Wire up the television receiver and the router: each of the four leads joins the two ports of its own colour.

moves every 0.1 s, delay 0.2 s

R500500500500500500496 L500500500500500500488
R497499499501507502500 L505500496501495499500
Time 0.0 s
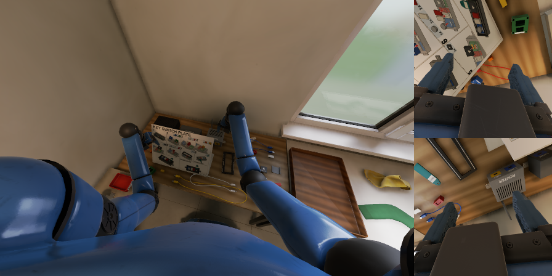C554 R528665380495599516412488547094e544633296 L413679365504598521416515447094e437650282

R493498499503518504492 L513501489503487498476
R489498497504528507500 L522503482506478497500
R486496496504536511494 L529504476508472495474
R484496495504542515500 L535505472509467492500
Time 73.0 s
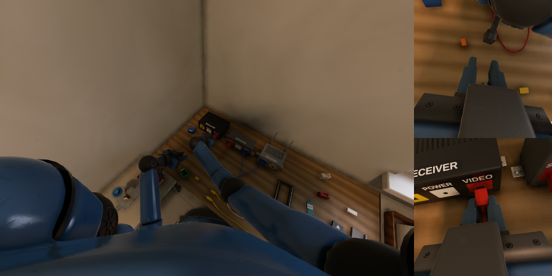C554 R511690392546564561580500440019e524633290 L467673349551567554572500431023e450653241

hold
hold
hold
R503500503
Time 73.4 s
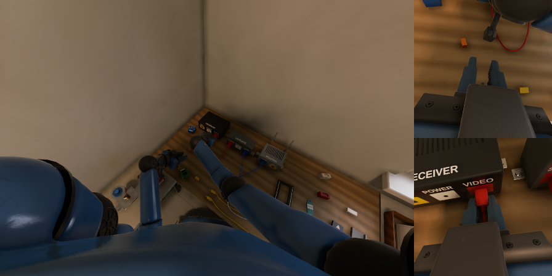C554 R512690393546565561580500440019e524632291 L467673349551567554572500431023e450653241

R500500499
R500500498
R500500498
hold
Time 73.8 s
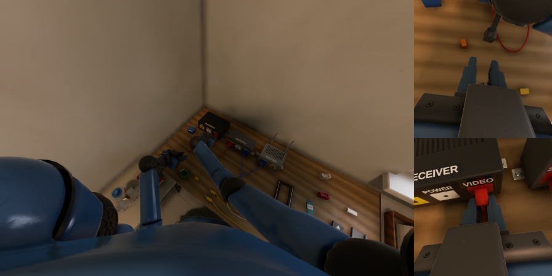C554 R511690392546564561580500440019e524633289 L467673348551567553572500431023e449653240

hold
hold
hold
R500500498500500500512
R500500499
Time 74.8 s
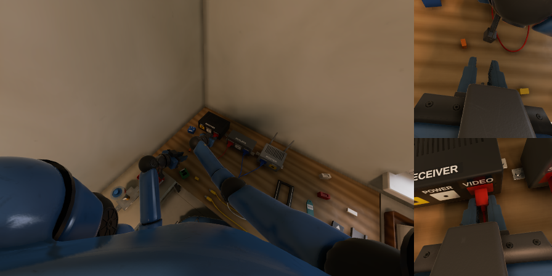C554 R511690393546564562580500440019e524633290 L467673349551567554572500431023e449653240

R494481487500498500497 L502500499
R500476482500494500500 L511501497
R509475479499490500500 L521501494
R519477479499485500500 L532501490
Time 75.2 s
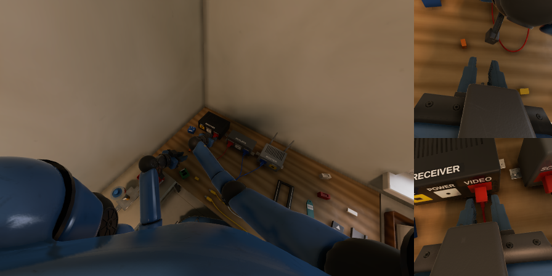C554 R510685388544564563582500443028e527639282 L468673348551567553572500431023e449652239

R529480480500480500497 L543502487500501500503
R536482481500477500500 L552503485
R538483481499477500500 L558502484
R537484481499477500500 L560503483
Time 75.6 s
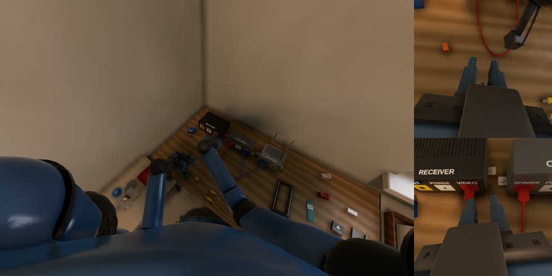C554 R519675379526565571594500465025e541650264 L484674344552567553572500430023e443651235

R537484481500476500500 L560504483
R538483480500476500500 L557503484
R538483480499476500500 L552502486
R535485481499477500500 L543502488
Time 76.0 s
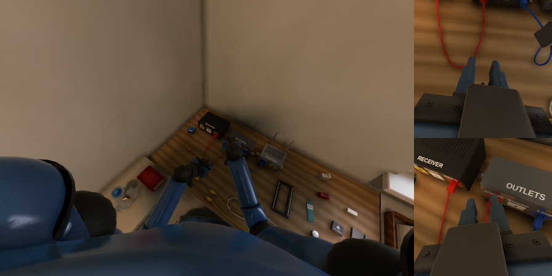C554 R534669371502566575600500497025e550653253 L507676337551567553572500430026e436652239

R531487483500479500500 L532502491
R525489486500483499500 L519501495
R519490489500487499500 L507500498
R511494493500491500500
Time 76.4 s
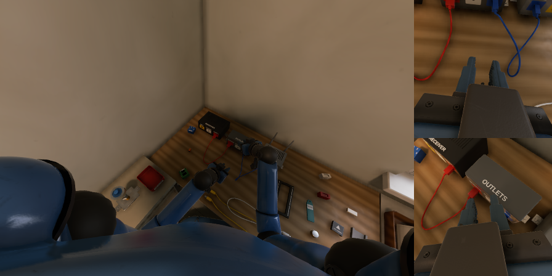C554 R550662363477567571595501531025e554654248 L526677332552567553572500430026e437653248

R504497497
L500500500
hold
hold
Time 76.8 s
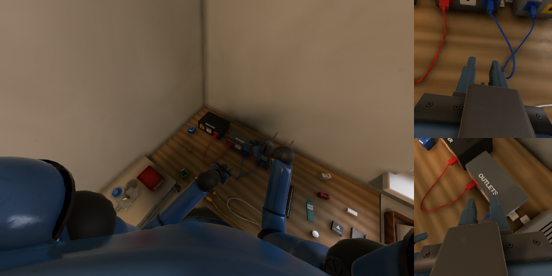C554 R555659359467566567590500544025e556653249 L528677331552567553571500430026e438653249

B496501495
B487505482
B474509466
B463513451
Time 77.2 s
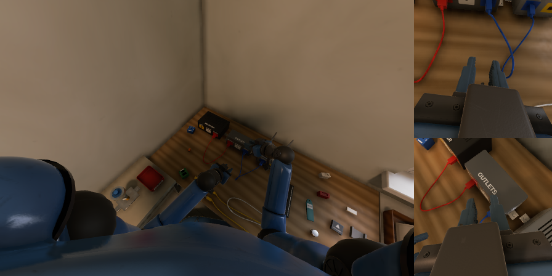C554 R555659359468567567590500543025e556653249 L528677331552567553571500430026e438653248

B456516441
B453518436
B453517437
B458515443
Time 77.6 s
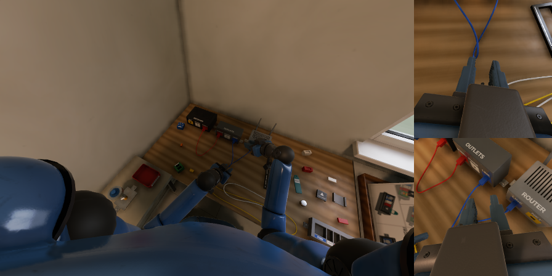C554 R555659359467566567590500543025e556653254 L528677331552567553571500430026e439653250

B467512453
B477509467
B489504484
R501502504499500500500
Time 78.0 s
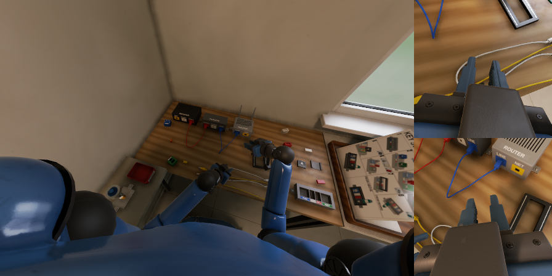C554 R555659360468566568590500543025e557653253 L528676332552567553571500430026e439653251

hold
hold
hold
hold
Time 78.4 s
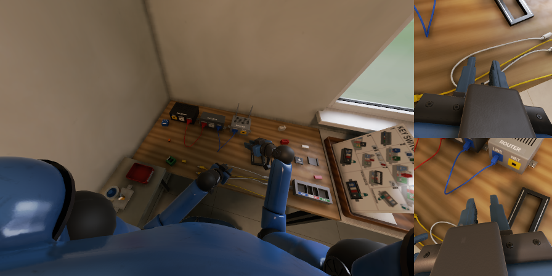C554 R555659359468567567590500543025e556653249 L528677331552567553571500430026e438653248

hold
hold
hold
hold
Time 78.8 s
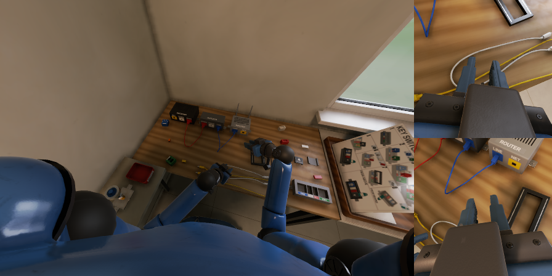C554 R555659360468567567590500543025e556653250 L528677331552567553571500430026e439653250

R507500495 L513501497500508500500
R513500488 L526503492500516500500
R517500484 L537504489500523500500
R519501484 L546505487500528501500
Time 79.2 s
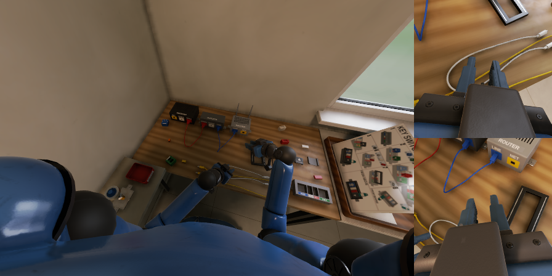C554 R557659358468567567590500543025e556653249 L532677330556567548565500424026e439653249

R518502486 L553507485499533501500
R513501490 L556507484499535500500
R507500494 L552505485500533500500
R502500498 L545504486500529500500
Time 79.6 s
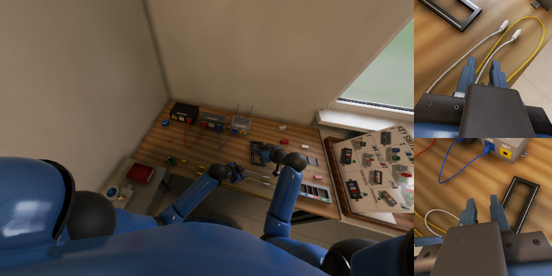C554 R565659351468567567590500543025e556654245 L553680324571568519526500404026e450654259

L535504489500523500500
L525503492500517501500
L513501495500509501500
hold
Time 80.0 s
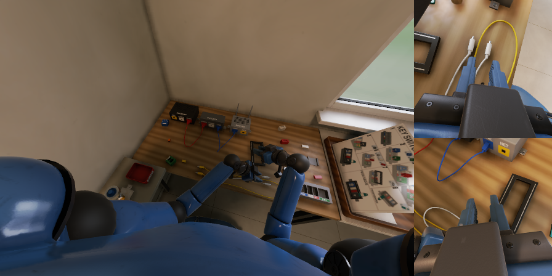C554 R566660350468567567590500543025e556654244 L571682319573568491487501401026e466650272

hold
hold
hold
hold
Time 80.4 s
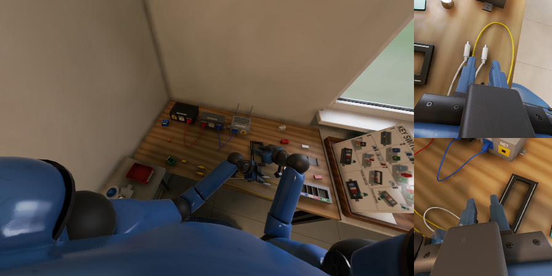C554 R566660350468567567590500543025e556654244 L573682318572569487482500402026e470649275

R501500500
hold
R500499499
hold
hold
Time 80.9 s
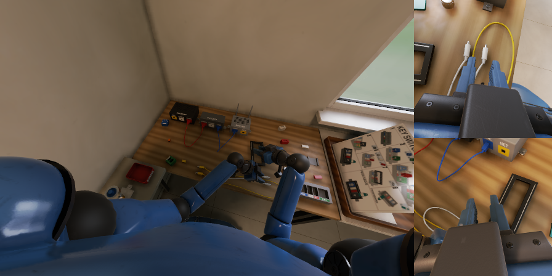C554 R566660350468567567590500543025e556654244 L573682318572569487482500402026e469649275

R500500500 L505507497
L511514495
L516519494
L519520494
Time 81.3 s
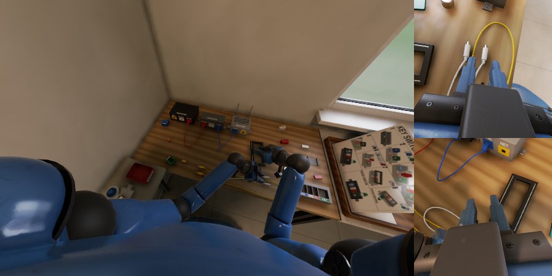C554 R566659350468567567590500543025e556654244 L574684317572569487482500402026e470649275

L517517495
L513513497
L507507499
hold
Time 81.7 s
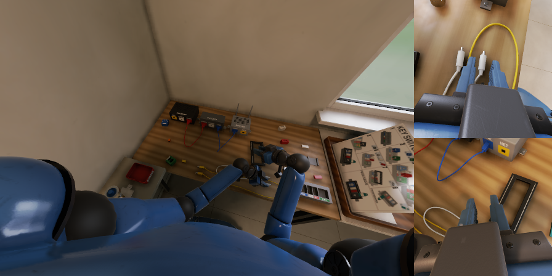C554 R566660350468567567590500543025e556654244 L581692315572569487482500402026e474647276

hold
L500499499500500500474
hold
L500500500
hold
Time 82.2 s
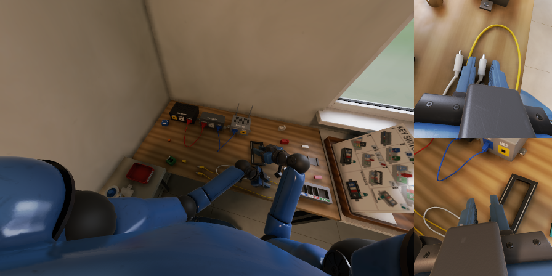C554 R566660350468567567590500543025e556654244 L583694314572569487482500402026e476647276

hold
hold
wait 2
L497488502
L493476504500498500500
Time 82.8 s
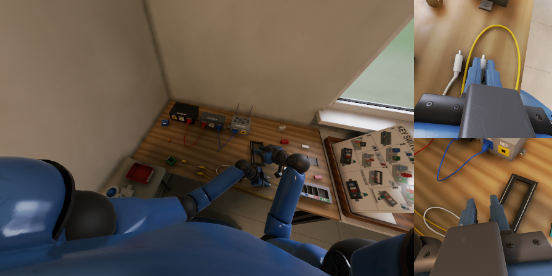C554 R566660350468567567590500543025e556654244 L583694314572569487482500402010e476647277

L482469509500495500500
L469468515500493500500
L460469521500492500500
L454471525500490500500
